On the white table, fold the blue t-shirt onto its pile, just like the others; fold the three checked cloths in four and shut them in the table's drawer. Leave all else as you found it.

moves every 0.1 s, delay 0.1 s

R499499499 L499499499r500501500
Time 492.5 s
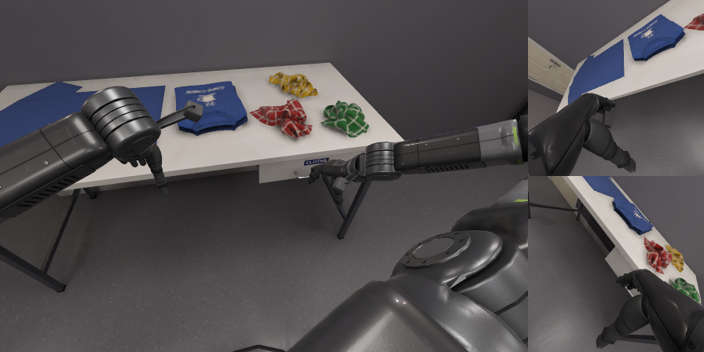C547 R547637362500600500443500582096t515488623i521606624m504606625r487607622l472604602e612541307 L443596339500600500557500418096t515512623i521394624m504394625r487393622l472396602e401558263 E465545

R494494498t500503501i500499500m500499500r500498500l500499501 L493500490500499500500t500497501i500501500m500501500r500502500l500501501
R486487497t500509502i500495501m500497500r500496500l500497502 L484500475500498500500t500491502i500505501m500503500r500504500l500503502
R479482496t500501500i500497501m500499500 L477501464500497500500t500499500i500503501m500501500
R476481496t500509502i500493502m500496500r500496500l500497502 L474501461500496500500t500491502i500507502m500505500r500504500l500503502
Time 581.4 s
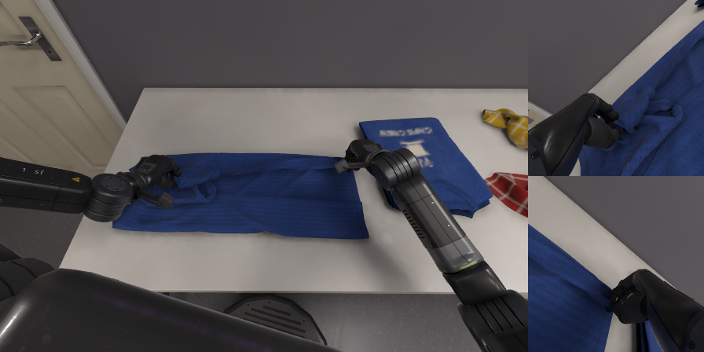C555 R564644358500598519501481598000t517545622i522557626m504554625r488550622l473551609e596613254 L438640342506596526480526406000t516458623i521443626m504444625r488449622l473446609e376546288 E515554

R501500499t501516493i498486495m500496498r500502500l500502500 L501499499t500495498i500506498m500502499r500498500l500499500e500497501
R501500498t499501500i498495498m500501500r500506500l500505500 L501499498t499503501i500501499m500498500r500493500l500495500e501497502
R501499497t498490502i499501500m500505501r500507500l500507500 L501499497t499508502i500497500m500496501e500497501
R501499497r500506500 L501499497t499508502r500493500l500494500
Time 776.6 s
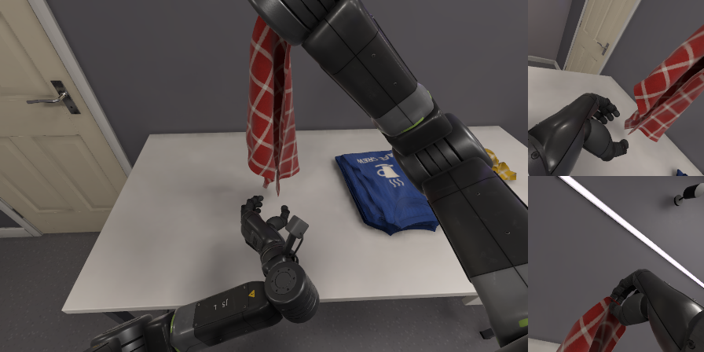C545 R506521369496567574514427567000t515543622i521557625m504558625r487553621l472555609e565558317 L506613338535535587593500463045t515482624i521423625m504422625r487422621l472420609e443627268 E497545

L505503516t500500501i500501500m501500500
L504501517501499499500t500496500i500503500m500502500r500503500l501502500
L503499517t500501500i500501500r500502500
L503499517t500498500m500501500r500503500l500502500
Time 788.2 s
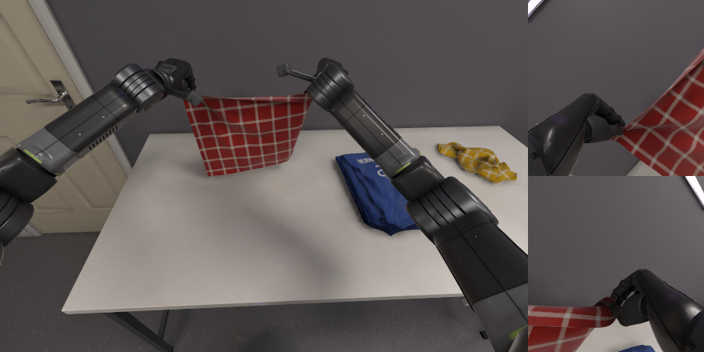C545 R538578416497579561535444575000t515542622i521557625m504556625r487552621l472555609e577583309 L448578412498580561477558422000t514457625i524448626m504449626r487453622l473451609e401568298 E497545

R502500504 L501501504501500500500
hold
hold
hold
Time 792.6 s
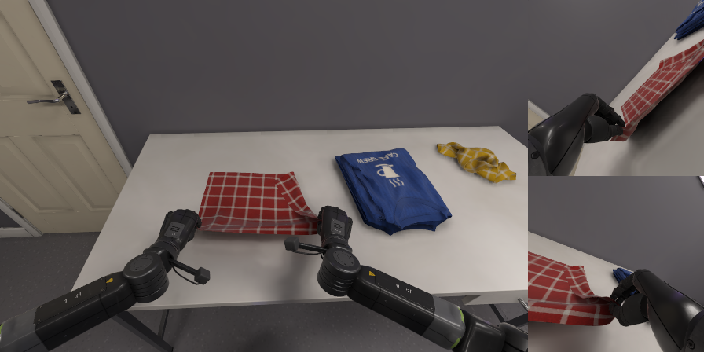C545 R542647348497584554534450579000t515542622i521557625m504556625r487552621l472555609e602616262 L452647344498584554478552418000t514457625i524448626m504449627r487453622l473451609e385605252 E497545

R502511470497500500500 L501511469498500500500
R502510470e507499485 L501510470497500500500
R502510469498500500500e508498486 L502510469
R502510472498500499500 L502510472498500500500
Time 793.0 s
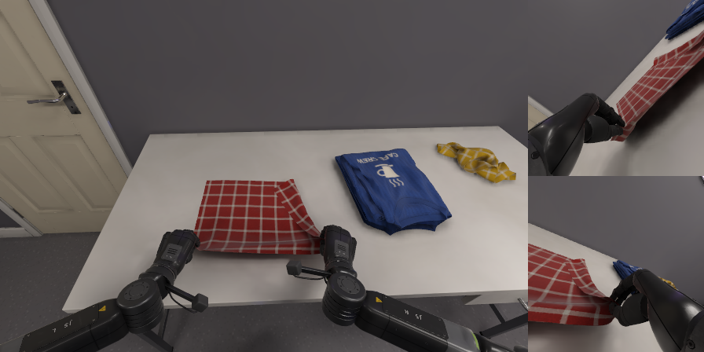C545 R542652336498586552534452581000t515542622i521557625m504556625r487552621l472555609e605617255 L452652332498586551478550416000t514457625i524448626m504449627r487453622l473451609e383606245 E497545

R500506482 L501507481
R500502493499500500500
R500500500
hold
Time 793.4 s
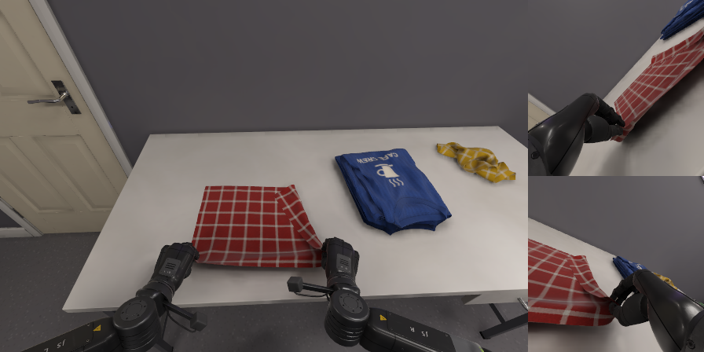C545 R542654329498587550534454582000t515542622i521557625m504556625r487552621l472555609e607617252 L452654325498586550478549416000t514457625i524448626m504449627r487453622l473451609e382606241 E497545

hold
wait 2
R500500501 L500500501
hold
hold
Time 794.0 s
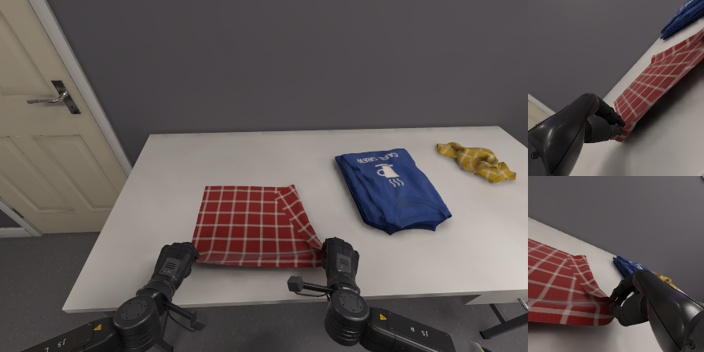C545 R542654330498587550534454582000t515542622i521557625m504556625r487552621l472555609e607617251 L452654326498586550478549415000t514457625i524448626m504449627r487453622l473451609e382606241 E497545

hold
R500503499499500500500 L500503499499500500500
R501506497498500500500 L500507497498500500500
R501509496497500500500 L500509496497500500500t503478492
R501508497 L500508496
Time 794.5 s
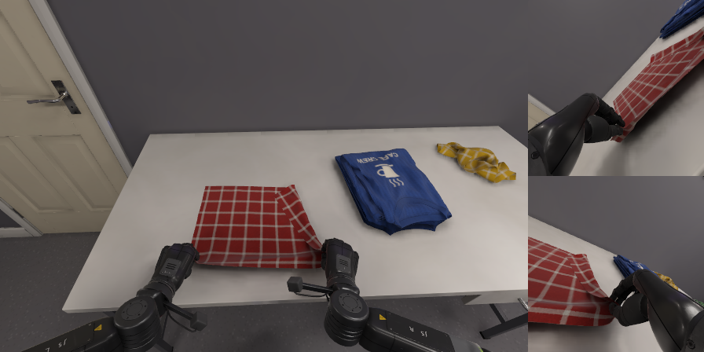C545 R542655329498587549534455582000t515542622i521557625m504556625r487552621l472555609e606617251 L452656325498587549478548415000t514457625i524448626m504449627r487453622l473451609e382606240 E497545

R501505498 L499505498498500500500
R501502500499500500500
hold
R500499501
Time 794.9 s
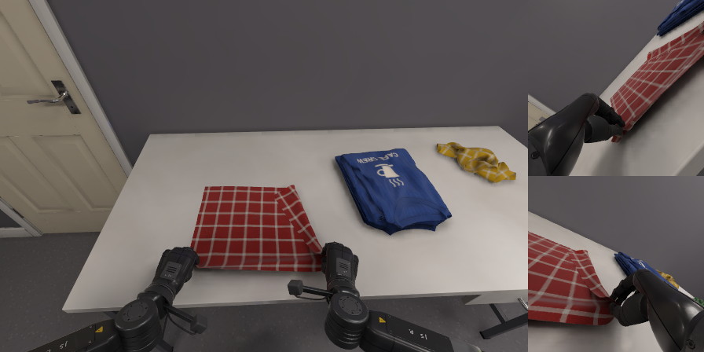C545 R543658328498588547534456583000t515542622i521557625m504556625r487552621l472555609e606617250 L452658324498588547478545414000t514457625i524448626m504449627r487453622l473451609e382606240 E497545

hold
Rt501507498m500498499
R501499500t501505499i500495499 L500499499t503485494i496510496m500504497r500497500l499497500
R501499499t501504499i500496499m500499499 Lt502493497i497506498m500503498l500497500
R502499498499500500500t500502499i500498499m500500499r500502500l500501500 L499499498499500500500t502505499i498496500m500496499r500490501l499493500
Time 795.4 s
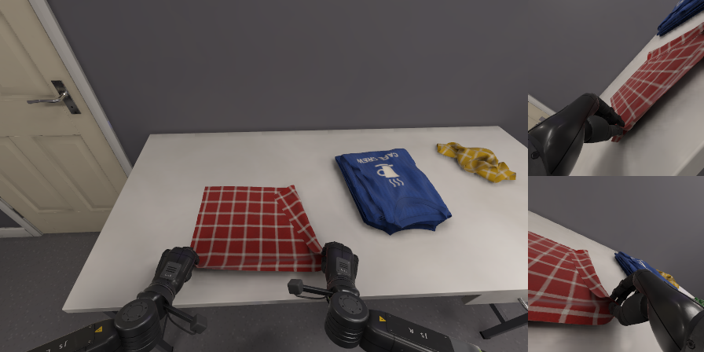C545 R543658328498588547534457584000t516542623i521556625m504556625r487552621l472555609e606617250 L452658324498588547478545414000t513457625i523448626m504448626r487452622l472450609e382606240 E497545

Rt499497501i500501500m500502500r500505500l500505500 L499498499t502499499i499502499m501501499r500498500l500498500
R501498499499500500500t499490501i500506500m500506500r500508500l500507500 L499498499499500500500t502504499i499497498m501496499r500495500l501495500
R501498499499500500500t499492502i500504501m500503501l500506500 L500498499499500500500t502502499i499499498m500498499r500499499l501497500
R501498498t499490501i500507501m500507501r500509500l500507500 L499498498t502508499i499492498m500492500r500492500l500493500
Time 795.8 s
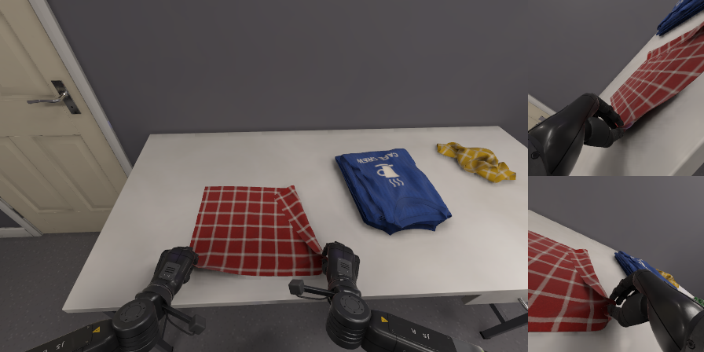C545 R543657327498589546534458584010t515536624i521560625m504560625r487559621l472560609e607616250 L452658323498589546478544413000t515461624i521446625m504446625r487446622l473444609e382606240 E497545

R501499498499500499500t500496500i500502500m500502500r500504500l501504500 L499498498499500500500t500503500i500496500m500497500r500496500l500496500e497495503
R501499498498500499500t500493500i500506500m500506500r500507500l501508500 Lt499507500i500493501m500493500r500492500l500494500
R501499499 L499499499499500500500t499509500i500491501m500490500r500491500l501492500
Ri500504500m500504500 L500500499r500491500l500492500
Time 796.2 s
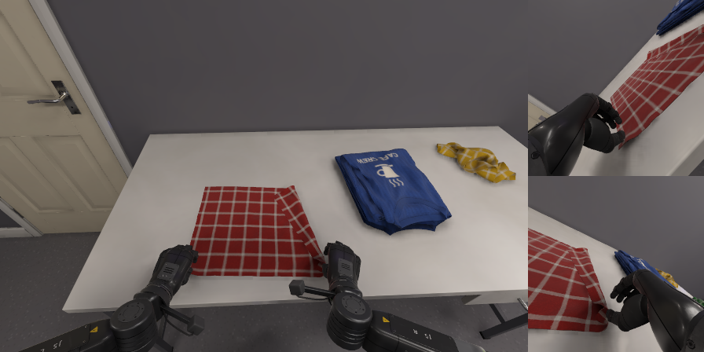C545 R544657326499590544534459585023t515528624i521566626m504566625r487567621l473568610e607616250 L451657322498589545478543413014t515468624i521438625m504439625r487438622l473437609e381604241 E497545

Lr500495500l500493500
hold
hold
hold
R502497495498498500500t500499500i500501500m500501500r500501500l500501500 L499497495498500500500t500502500i500499500m500499500r500499500l500499500
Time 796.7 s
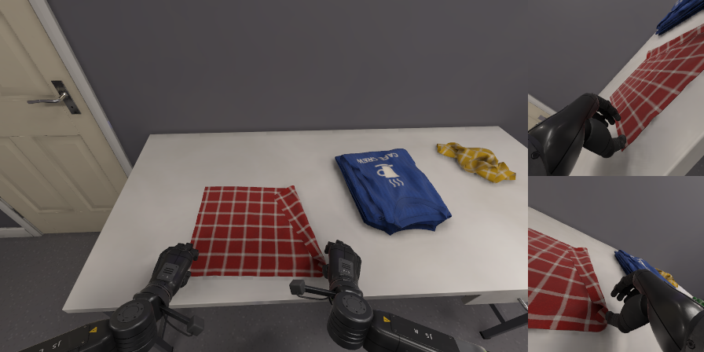C545 R544657326499590544534459585028t515525625i521568626m504568625r487569621l473571609e608616250 L451657322498590544478543412028t515474624i521432625m504431625r487431622l473429609e380604241 E497545

R505495489497497499500t500498500i500502500m500502500r500502500l500502500 L497495489496500500500t500503500i500498500m500498500r500498500l500498500
R507493487496496498500i500502500m500502500r500502500 L495493486496500500500
R507492488496496498500i500502500 L494492488496500500500t500502500i500498500m500498500r500498500l500498500
R507488495495495498500t500498500i500502500m500502500r500502500l500502500 L494488494494500500500
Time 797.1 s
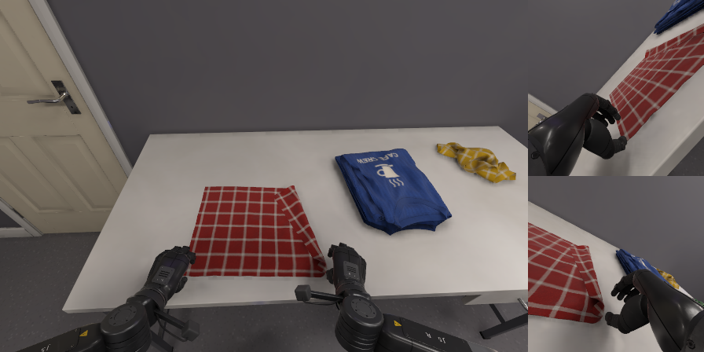C545 R546655322498592540529462588031t515524625i521570626m504570625r487571621l473573609e611613249 L450655318498591540478539411032t515477624i521430625m504430625r487429622l473427609e378602240 E497545

R508484501493493497500 L493484501493500500500t500502500i500498500m500498500r500498500l500498500
R509479509491491497500t500498500i500501500m500502500r500502500l500502500e518476517 L491479508491500500500t500502501
R510475515490490497500t501498500i500502500l500502500e518472521 L489475513490500499500i500498500r500498500l500498500
R510474519489489496500m500501500e516471522 L488473518489500499500m500499500
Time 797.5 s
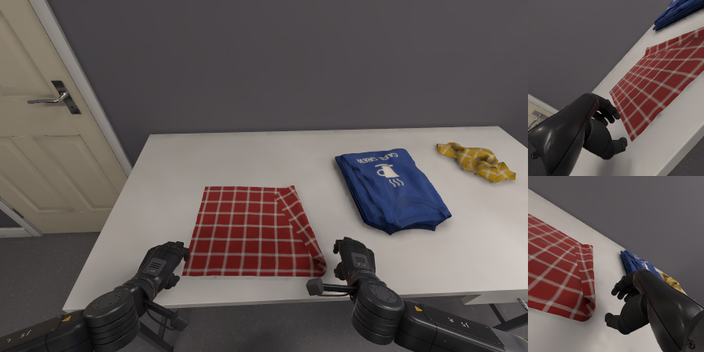C545 R549648322498595530519471594035t514522624i521572626m504572625r487573622l473575609e617606252 L447649318498595530478529407036t515479624i521428625m504428625r487427622l473425609e375595242 E497545

R509475522489488496500m500501500r500501500e513472521 L489474521489500499500t500501500
R508478526491487497500t500499500e511474519 L490478525491500500500
R507483529494486498500e508477517 L491483529493501500500m500499500
R507488534495485498500 L491488534495500500500
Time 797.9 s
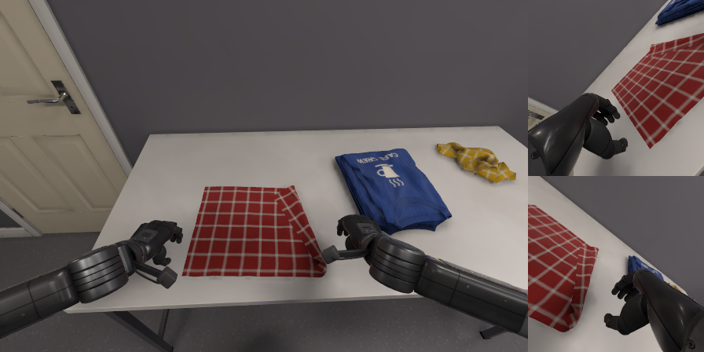C545 R552639331499599517501483599038t515521624i521573626m504573625r487574622l473576609e623595260 L442639326499598517478517404038t514480625i521427625m504427625r487426622l473424609e372588249 E497545

R506491538496484498500t500499500i500501500m500501500r500501500l500501500 L492491537496500499500i500499500r500499500l500499500
R505492539496484498500 L492493538496500499500
R505492540497484498500 L492492539496500500500
R505493539497484498500 L491492539496500500500
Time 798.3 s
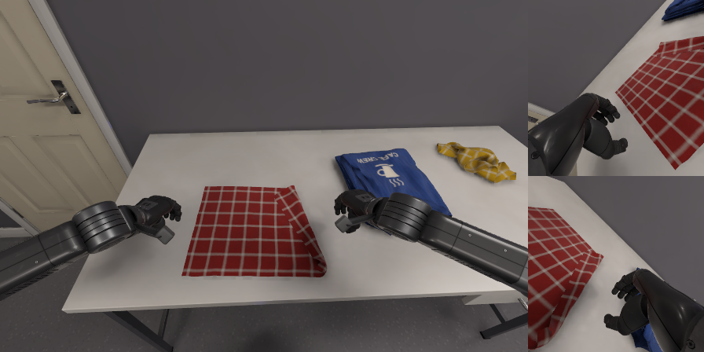C545 R555636346499599511478490597040t515520624i521574626m504574625r487575622l473576609e623589267 L439636341500599511478510403039t514480624i521426625m504426625r487425622l473424609e374587258 E497545

R504493537497485498500 L492493536497500500500e510497524
R502495523498490499500 L495495523
R501496508
hold
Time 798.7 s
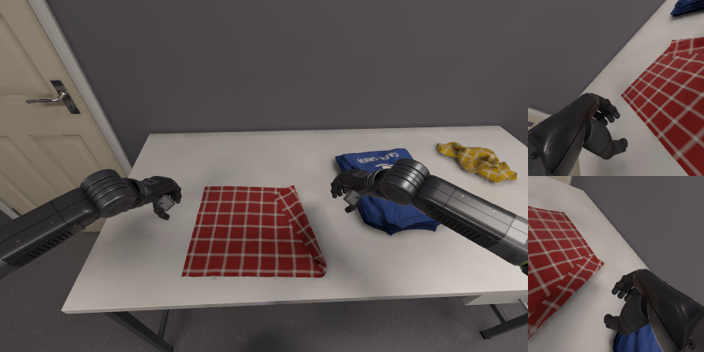C545 R556634358500600506462494592040t515520624i521574626m504574625r487575622l473577609e620586275 L436634352500600507478506403039t514480624i521426625m504426625r487425622l473423609e378586266 E497545

R500498497
L500499499500500500500
L500499500
hold
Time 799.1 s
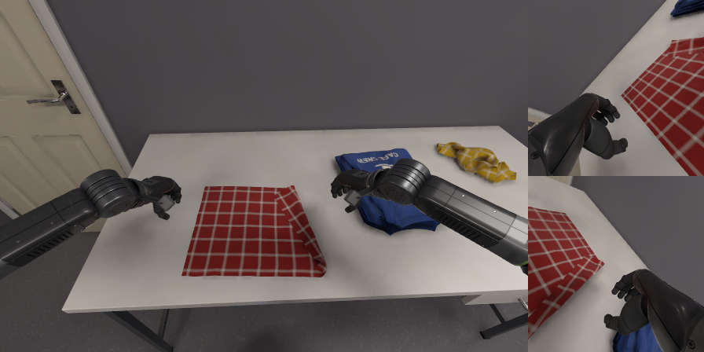C545 R556634358500600507462493592040t515520624i521574626m504574625r487575622l473577609e620586275 L436634353500600507478507403039t514480624i521426625m504426625r487425622l473423609e378586267 E497545

B504499500
B515497499
B529493497
B539491496
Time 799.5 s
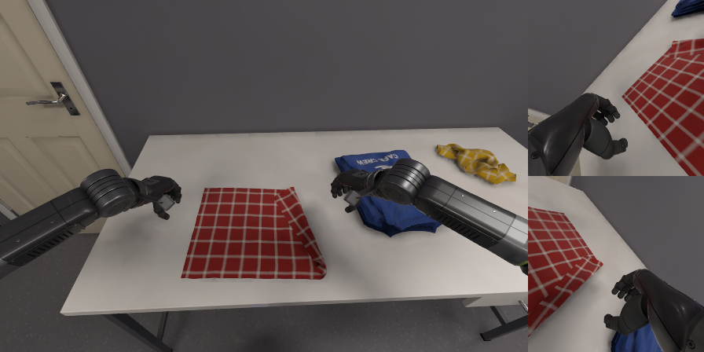C544 R556633359500600508462493592040t515520624i521574626m504574625r487575622l473577609e620586276 L437633353500600508478507403039t514480624i521426625m504426625r487425622l473423609e378586267 E497545

B539491497
B531493498
B515496499
hold
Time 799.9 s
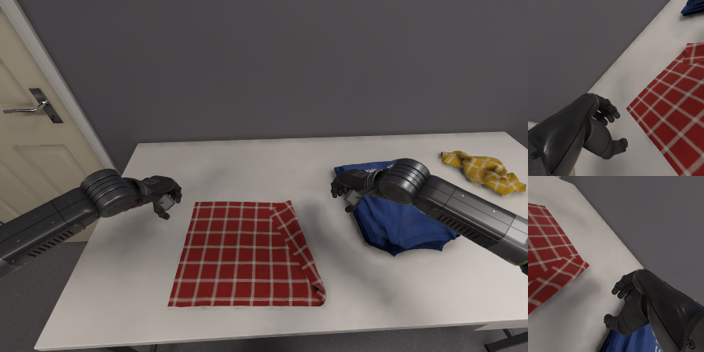C545 R556635357500600506462494592040t515520624i521574626m504574625r487575622l473577609e619586271 L436635351499600506478506403039t514480624i521426625m504426625r487425622l473423609e377586262 E497545

hold
hold
hold
hold
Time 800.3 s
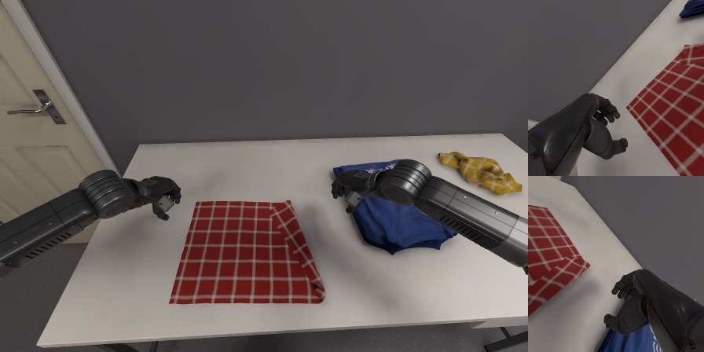C545 R556633358500600508462493592040t515520624i521574626m504574625r487575622l473577609e621586277 L436633353500600508478507403039t514480624i521426625m504426625r487425622l473423609e378586268 E497545

hold
hold
hold
hold
